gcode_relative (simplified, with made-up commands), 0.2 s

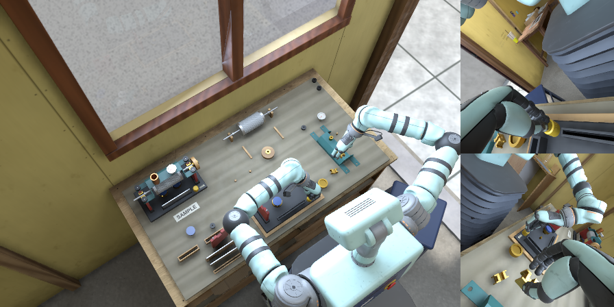R 411 -289 134, 0 0 -100, -3 100 0, 19, tips 13 24 104, 20 56 105, 6 56 104. L 351 -107 61, -3 1 -100, 73 68 -2, 0, tips 12 -36 105, 20 -41 105, 6 -43 105. Base. Camera 45 435 1609, 37 -22 -90, -55 -83 -3

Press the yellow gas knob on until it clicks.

T1 G91 G1 X0.0 Y0.0 Z0.0 A0.0 B0.0 C0.0 S18.8
T2 G91 G1 X0.3 Y0.2 Z9.7
